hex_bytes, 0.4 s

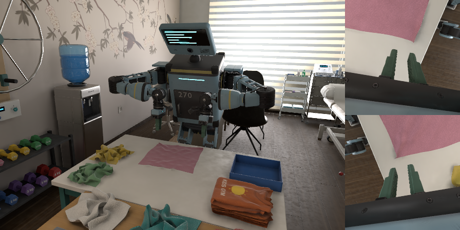R -79 511 1446, -2 100 -8, -35 -8 -93, 22. L 189 512 1344, -3 100 -7, 35 8 93, 22. Base. Camera 1420, 0 28 96, 100 -2 0

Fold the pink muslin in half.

7EAB116FA8897ED7FFCDC77A4E86FC76980C803CC8800800800
